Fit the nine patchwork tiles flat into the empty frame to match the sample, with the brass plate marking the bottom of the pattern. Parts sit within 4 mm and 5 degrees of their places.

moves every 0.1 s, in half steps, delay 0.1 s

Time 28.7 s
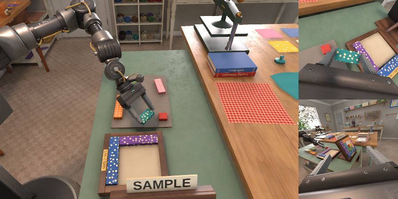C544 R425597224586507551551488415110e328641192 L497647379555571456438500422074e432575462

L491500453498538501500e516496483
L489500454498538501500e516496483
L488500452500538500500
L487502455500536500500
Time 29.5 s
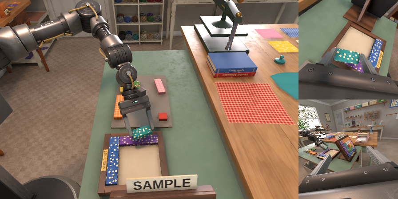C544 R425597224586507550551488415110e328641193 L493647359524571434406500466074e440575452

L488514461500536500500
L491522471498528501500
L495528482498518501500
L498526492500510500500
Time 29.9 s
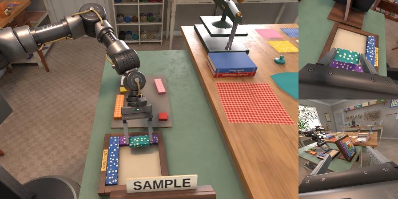C544 R425597224586507550551488415110e328641193 L490650352508571430401500488074e445576444

L499514498
hold
hold
L498500501
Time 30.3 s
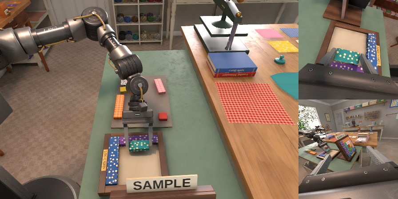C544 R425597224586507551551488415110e328641193 L490654350504571430400500495074e447578442

L500504500500498500500
L501508497500496500500
L501512497
L499512498
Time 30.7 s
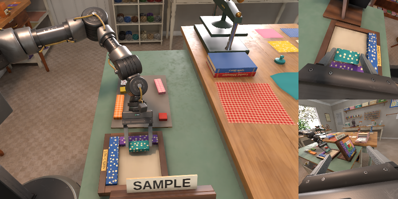C544 R425597224586507551551488415110e328641193 L490655350505571430400500493074e447579442

L500512500
L501510502
L499510503
L499510503
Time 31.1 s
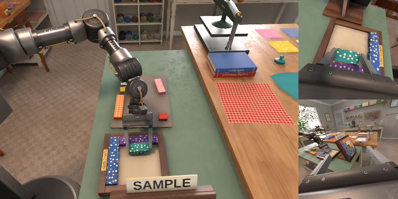C544 R425597224586507551551488415110e328641193 L490657350505571430400500493074e447581441

L499510503
L499512503
hold
hold
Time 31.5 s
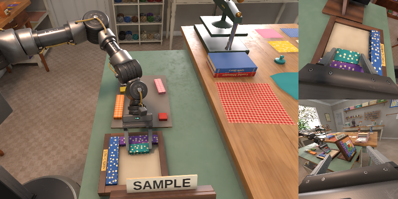C544 R425597224586507551551488415110e328641193 L490660350505571430400500493074e447582441

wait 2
L500504500
L500506500
L500508500
L500512500
L500514500e503500492
L500516500
L500518500
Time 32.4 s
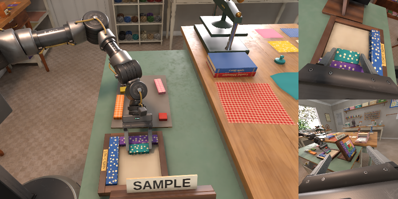C544 R425597224586507551551488415110e328641193 L490660350505571429400500493074e447582441

hold
L500514500
L500510500
L500506500
L500504500
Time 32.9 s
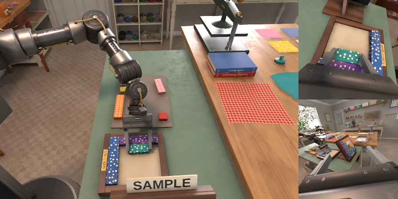C544 R425597224586507551551488415110e328641193 L490660350505571429400500493074e447582441

hold
hold
L500500500500500500500
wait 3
L500500500500500500510
hold
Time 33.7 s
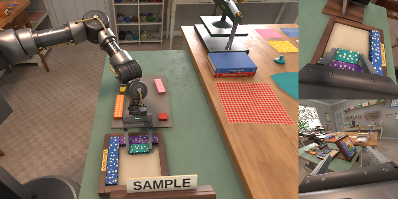C544 R425597224586507551551488415110e328641192 L490660350505571429400500493074e447581441

hold
hold
L500494500
L501474502
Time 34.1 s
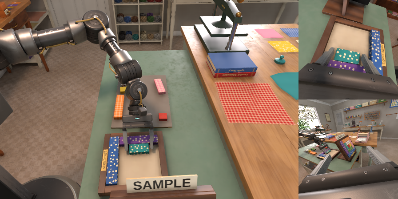C544 R425597224586507551551488415110e328641192 L490660350505571429400500493084e447581441

L507454512
L521444536500502500500
L534450559
L545466576500504500500
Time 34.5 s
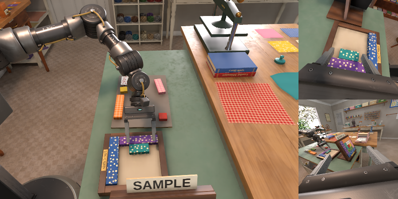C544 R425597224586507551551488415110e328641193 L493650355505571429400500494084e445577444

L550482587
L551494588500504500500
L551500588
L553504587500504500500
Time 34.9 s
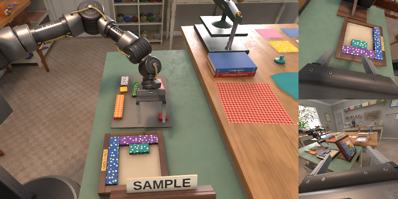C544 R425597224586507551551488415110e328641193 L503647373503571429400500496084e443574447

L551512584
L545526576498502501500
L537538562
L521544536500502500500
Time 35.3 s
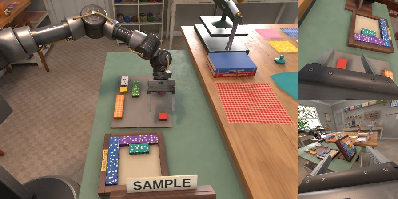C544 R425597224586507550551488415110e328641193 L514650390501570428400499498084e445577444

L507538514
L501522502
hold
hold
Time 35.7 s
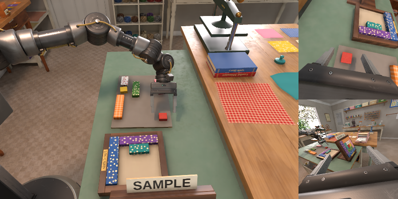C544 R425597224586507551551488415110e328641193 L516657394500570428400499499084e447583441

L500500500
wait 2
L500500500499500498465
hold
L498500501500500500500
hold
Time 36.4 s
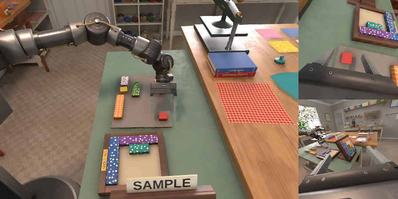C544 R425597224586507551551488415110e328641193 L516657394501570428400500499083e447583441

L500500500
hold
L500504500
L500512500
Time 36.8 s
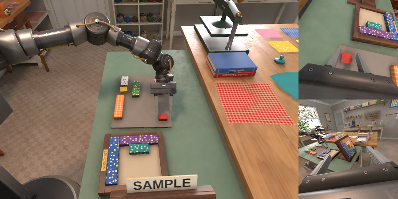C544 R425597224586507551551488415110e328641193 L516657394501570428400500499049e447583441

L500520500
L500524500
L500524500
L500516500
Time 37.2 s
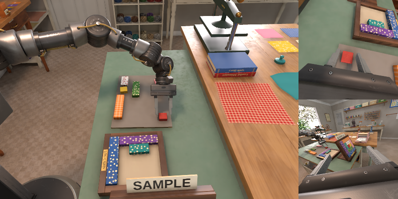C544 R425597224586507551551488415110e328641193 L516660394501570428400500499049e448586440

L500510500
hold
hold
hold
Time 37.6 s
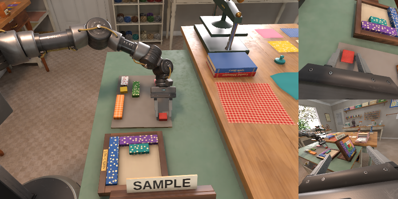C544 R425597224586507551551488415110e328641193 L516663394501570428400500499049e448588439

L500500500500500500460
L500500500500500500460
L500500500500500500460
L500498500500500500490
L498492501500500500490
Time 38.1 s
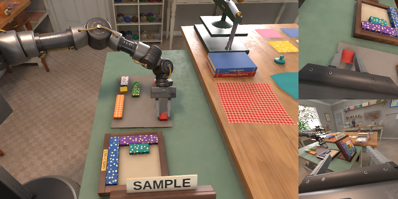C544 R425597224586507551551488415110e328641193 L516663394501570428400500499036e448588439

L497470499500500500490
L495450491
L485434472
L471436450500498500500
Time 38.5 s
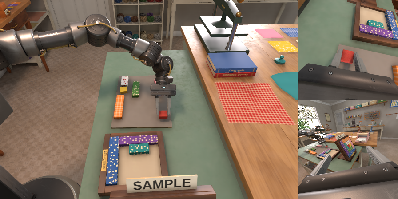C544 R426597224586507551551488415110e328641193 L515657393501570428400500499036e447584441

L459452431
L453472419500498500500
L451486411
L451494411
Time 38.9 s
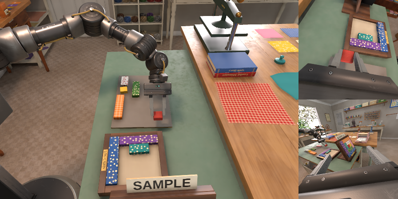C544 R425597224586507551551488415110e328641193 L507647379502570429400500497036e444575446

L451498411500498500500e503494494
L450500409e507494487
L450500409498498501500
L451506411498498501500
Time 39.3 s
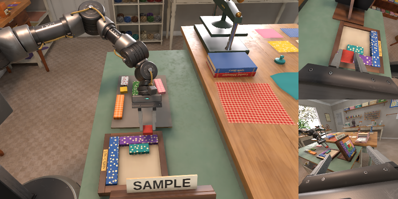C544 R425597224586507551551488415110e328641192 L497647360503570429400500496036e444574445

L453514416
L461524430
L476530458
L488532481500498500500
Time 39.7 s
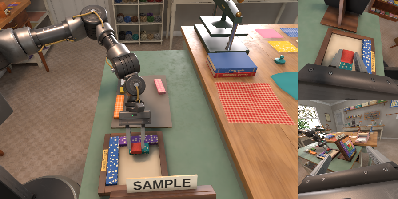C544 R425597224586507551551488415110e328641192 L487650342504570429400500495036e448577439

L495520496
hold
hold
L500500500
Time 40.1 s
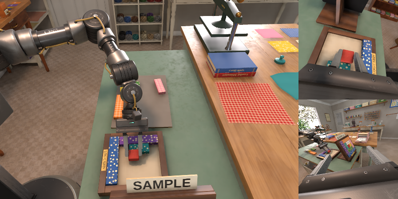C544 R425597224586507551551488415110e328641192 L486654340504570429400500494036e449580438

hold
hold
hold
L500504500
L500506500
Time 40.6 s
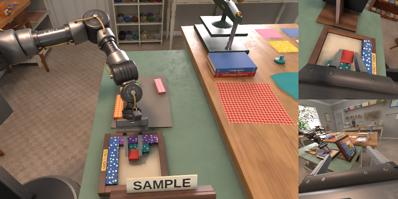C544 R425597224586507551551488415110e328641192 L486654340504570429400500494036e449580438

L500510500
L500510500
L500512500
L500510500
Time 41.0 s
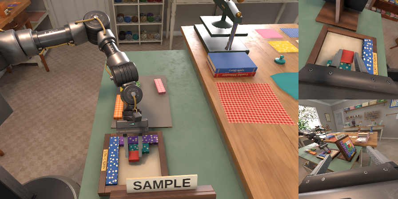C544 R425597224586507551551488415110e328641192 L486656340504570429400500494036e449581437

L499512503
L500512504
L500510504
L501508502
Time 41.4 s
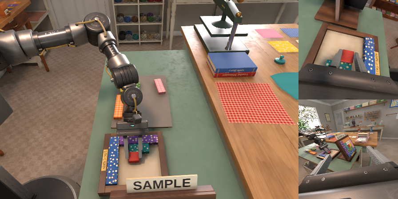C544 R425597224586507551551488415110e328641192 L486658340504570429400500494036e449582437

L500506500
hold
hold
hold
L500500500500500500513
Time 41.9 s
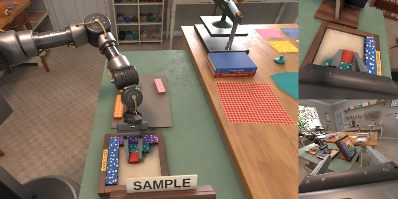C544 R425597224586507551551488415110e328641192 L486660340504570429400500494036e449583437

hold
hold
hold
hold
hold
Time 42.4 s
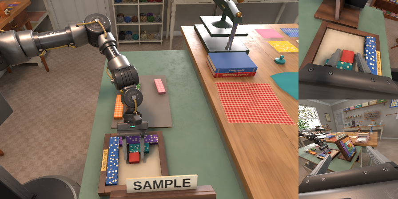C544 R425597224586507551551488415110e328641192 L486660340504570429400500494049e449583437

L498486501
L498460505
L492444524e484458529
L481444558500502500500
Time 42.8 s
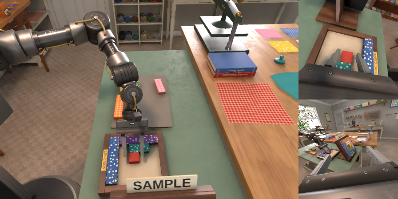C544 R426597224586507551551488415110e328641192 L486654341504570429400500494049e449581438

L471458586502504499500
L467476601
L467490604501502502500
L463498606501502502500
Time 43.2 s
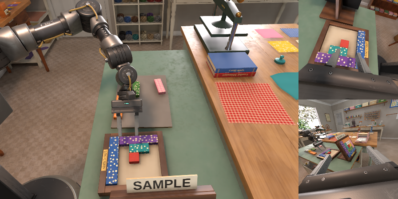C544 R425597224586507551551488415110e328641193 L480647359504570429400501495049e440574452

L464500603503504501500
L465500605
L464502607
L464506607501504502500
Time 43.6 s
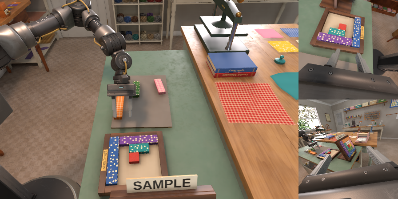C544 R425597224586507551551488415110e328641193 L472646381503571430400501497049e425575468

L466516602503504501500
L470528593
L478538570503502501500e461530525
L488546538
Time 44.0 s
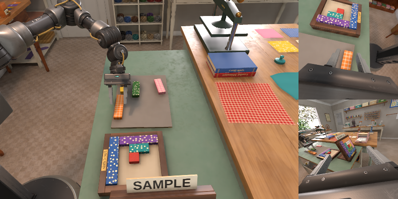C544 R425597224586507551551488415110e328641193 L465650402502572430400501498049e411578478

L496538514
L499518503
hold
hold
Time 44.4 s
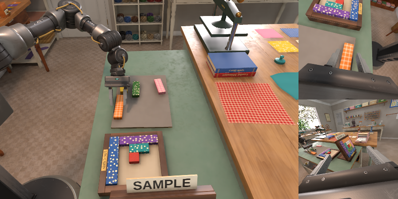C544 R426597224586507551551488415110e328641192 L464657405501572431400500499049e409582480

L500500500
hold
hold
L500510500
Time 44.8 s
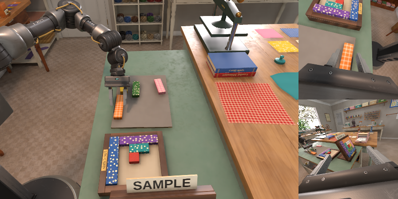C544 R425597224586507551551488415110e328641192 L464657405501572431400500499049e409582480

L498522501
L498526501
L500524500
L500518500
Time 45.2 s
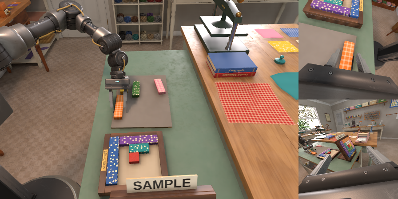C544 R425597224586507551551488415110e328641192 L464661405501572431400500499049e410583479

L500510500
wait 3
L500500500500500500460
L500500500500500500460
L500500500500500500460
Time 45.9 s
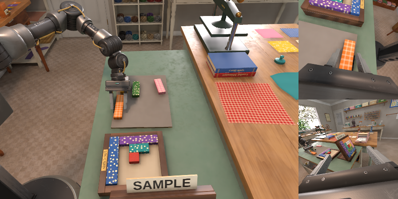C544 R425597224586507551551488415110e328641192 L464663405501572431400500499049e411584479

hold
L500500500500500500463
hold
L500486500
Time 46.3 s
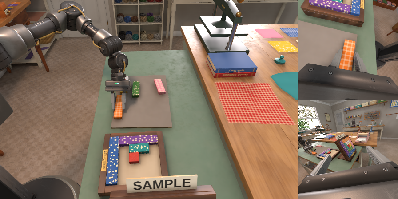C544 R425597224586507551551488415110e328641192 L464663405501572431400500499036e411584479

L499464498
L508442485
L520430465
L534440439500500500500
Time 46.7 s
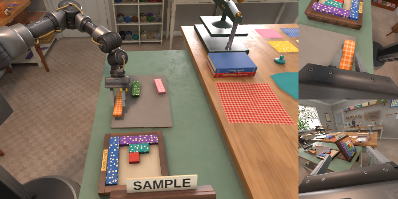C544 R425597224586507551551488415110e328641192 L465656404501572431400500499036e410582479

L543460423
L549478413500498500500e567482451
L550490410e570484445
L550498410e571490438
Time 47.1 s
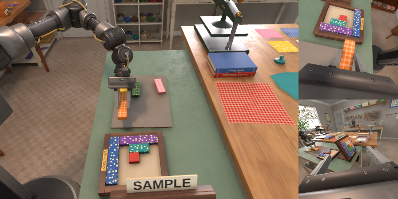C544 R425597224586507550551488415110e328641192 L473647389501573431400500499036e421578472

L552500409497498499500
L553500408
L552500409500496500500
L551498408
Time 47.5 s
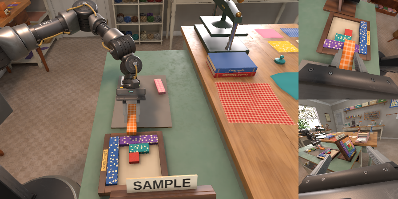C544 R425597224586507550551488415110e328641193 L484647370501572431400500498036e435577458

L550498410
L552500409499498498500
L552504409
L549508413
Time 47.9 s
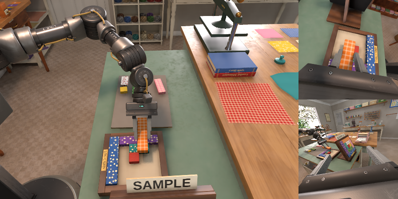C544 R425597224586507550551488415110e328641193 L495646350502572431400500496036e447578440

L546516419500496500500
L537524437
L520532465
L510528488
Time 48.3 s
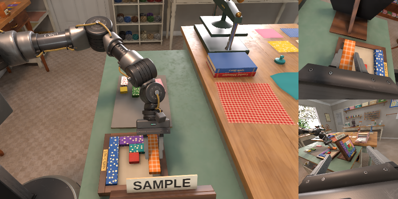C544 R425597224586507550551488415110e328641193 L504650333503572431400499495036e455581422

L503518501
L501506502
L500502500
hold
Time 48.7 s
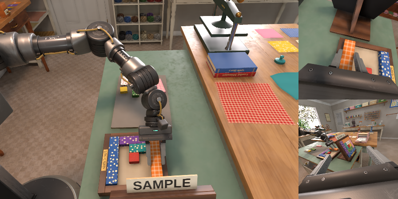C544 R425597224586507551551488415110e328641193 L505654332504572431400500494036e455584420

hold
hold
hold
L500502500
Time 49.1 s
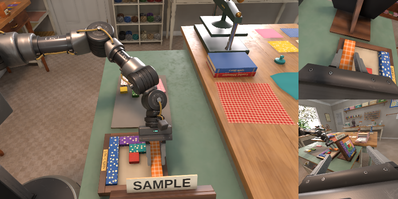C544 R425597224586507551551488415110e328641193 L505654331504572431400500495036e455584420

L500506500
L500510500
L500510500
L498510501
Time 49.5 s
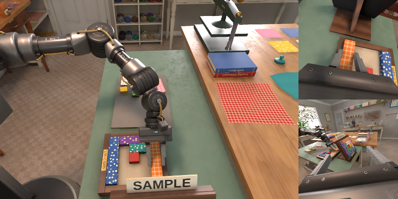C544 R425597224586507551551488415110e328641193 L506655331503572431400500495036e456585419

L496510502
L497510504
L501510502
L500512500
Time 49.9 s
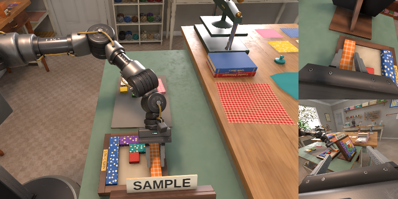C544 R425597224586507551551488415110e328641193 L505657332503572431400500495036e455586420

L500510500
L500506500
hold
hold
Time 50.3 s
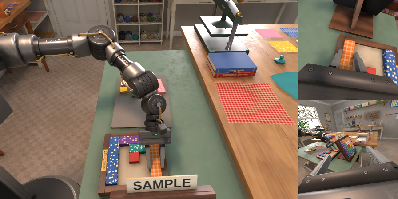C544 R425597224586507551551488415110e328641193 L505659332504572431400500494036e456587419

L500500500500500500513
hold
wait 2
L500498500
L497478504
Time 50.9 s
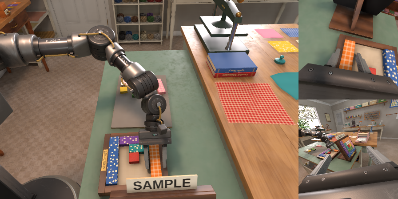C544 R425597224586507551551488415110e328641193 L505659332504572431400500494049e456587419

L497452511
L487442539
L476448569500498500500e475456577
L467466592
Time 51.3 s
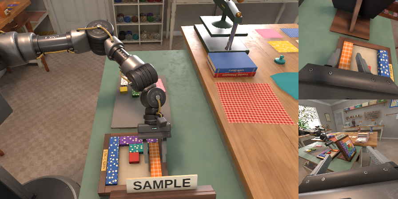C544 R425597224586507551551488415110e328641193 L504652335504572431400500494049e454582424

L464482603500498500500
L462494604500498500500
L464498603500498500500
L464500603501498502500
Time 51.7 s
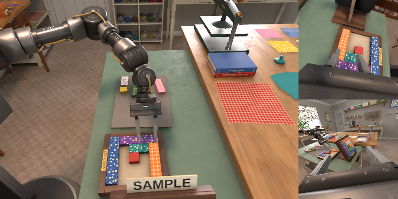C544 R425597224586507551551488415110e328641193 L497647356506572431400501492049e445578444

L462500604501498502500
L463502606
L463500606500498500500
L463500606
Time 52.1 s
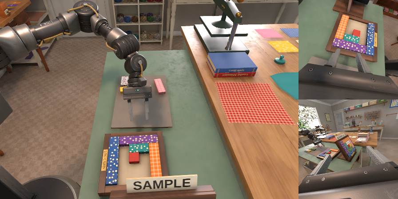C544 R425597224586507551551488415110e328641193 L489647378507572431400500490049e433577461

L463500601500498500500
L464500603
L464502603501498502500
L464500603501498502500
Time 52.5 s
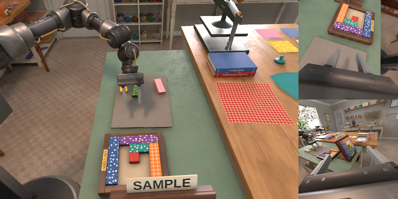C544 R425597224586507551551488415110e328641193 L482647397509572431401501489049e418579474

L464500603501496502500
L465502605
L466508602
L467520596500498500500
